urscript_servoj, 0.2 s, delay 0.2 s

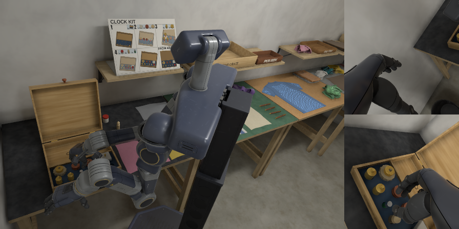R joints -42 40 -23 69 -20 -93 64, 449 156 106, -1 -4 -100, 99 -11 0, 23, tips 15 28 124, 24 65 125, 7 66 126, -10 40 66, -22 39 60. L joints 2 8 50 136 11 -108 -22, 309 382 194, 1 -1 -100, -91 -42 0, 96, tips 15 12 123, 21 -106 124, 4 -106 125, -13 -107 122, -28 -104 102. Torso joints 615. Base. Camera -90 742 996, 21 -78 -59, -92 -36 15
servoj([-0.7327, 0.6938, -0.4051, 1.2076, -0.3505, -1.6307, 1.1158]) # right
rq_move(194) # right
set_thumb([0.015, 0.028, 0.124]) # right
set_index([0.024, 0.065, 0.125]) # right
set_middle([0.007, 0.066, 0.126]) # right
set_ring([-0.010, 0.040, 0.066]) # right
set_little([-0.022, 0.039, 0.060]) # right
servoj([0.0276, 0.1462, 0.8797, 2.3717, 0.1961, -1.8798, -0.3813]) # left
rq_move(0) # left
set_thumb([0.015, 0.012, 0.123]) # left
set_index([0.021, -0.106, 0.124]) # left
set_middle([0.004, -0.106, 0.125]) # left
set_ring([-0.013, -0.107, 0.122]) # left
set_little([-0.028, -0.104, 0.102]) # left
set_torso([0.615])
set_base([0.000, 0.000, 0.0000])

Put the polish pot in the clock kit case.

servoj([-0.7350, 0.6996, -0.4033, 1.2081, -0.3489, -1.6387, 1.1128]) # right
set_thumb([0.015, 0.027, 0.124]) # right
set_middle([0.007, 0.067, 0.125]) # right
set_little([-0.021, 0.039, 0.060]) # right
set_base([0.000, 0.000, -0.0001])
